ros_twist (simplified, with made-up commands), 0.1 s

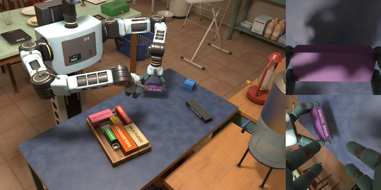R 481 76 173, -24 66 -71, 24 -66 -71, 33, tips 19 -25 131, 19 25 131, -19 25 131, -19 -25 131. L 436 237 78, 3 -7 -100, 71 71 -3, 108, tips 19 62 132, 19 -62 132, -19 -62 132, -19 62 132. Base. Camera 1195 -614 913, -55 56 -62, 69 73 5

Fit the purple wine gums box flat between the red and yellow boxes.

right_twist: {linear: {x: 0.000, y: 0.000, z: 0.000}, angular: {x: 0.00, y: 0.00, z: 0.00}}
right_gripper: {position: 0.034}
right_thumb: {thumb_x: 0.000, thumb_y: 0.000, thumb_z: 0.000}
right_index: {index_x: 0.000, index_y: 0.000, index_z: 0.000}
right_middle: {middle_x: 0.000, middle_y: 0.000, middle_z: 0.000}
right_ring: {ring_x: 0.000, ring_y: 0.000, ring_z: 0.000}
left_twist: {linear: {x: 0.032, y: -0.138, z: 0.076}, angular: {x: -0.94, y: -0.47, z: -0.55}}
left_gripper: {position: 0.093}
left_thumb: {thumb_x: 0.000, thumb_y: -0.015, thumb_z: 0.001}
left_index: {index_x: 0.000, index_y: 0.012, index_z: 0.001}
left_middle: {middle_x: 0.000, middle_y: 0.022, middle_z: 0.000}
left_ring: {ring_x: 0.000, ring_y: -0.013, ring_z: 0.001}
cmd_vel: {linear: {x: 0.000, y: 0.000}, angular: {z: 0.00}}
